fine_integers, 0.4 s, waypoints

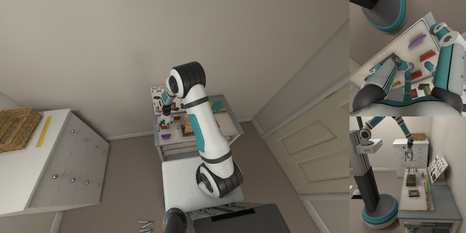R 499 158 221, -18 0 -98, 98 0 -18, 62, tips 0 11 131, 76 -25 146, 31 43 147, -31 42 147, -76 -25 147. Base. Camera 15 178 1050, 57 -9 -82, -15 -99 0
49863,15765,22078,-21311,-21223,1989,6192,0,1124,13122,7573,-2488,14637,3100,4319,14662,-3085,4245,14693,-7593,-2488,14653,0,0,0

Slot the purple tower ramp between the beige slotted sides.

50041,19503,14211,-23047,-23090,2446,6196,0,1110,13123,7622,-2482,14640,3087,4279,14728,-3107,4265,14697,-7642,-2478,14632,-2,3,-1
